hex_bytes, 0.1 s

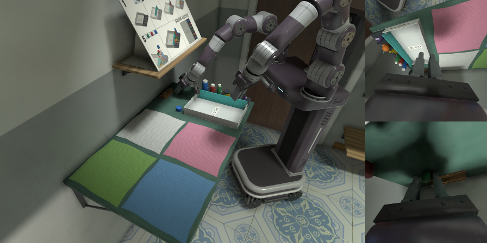R -31 681 1128, -47 79 39, -63 0 -77, 34. L 218 488 755, -22 93 30, -80 1 -60, 15. Base. Camera 704, -1 64 77, 100 1 0

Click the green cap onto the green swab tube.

8068008067FA7FA806A38800800800800800800D72800800800
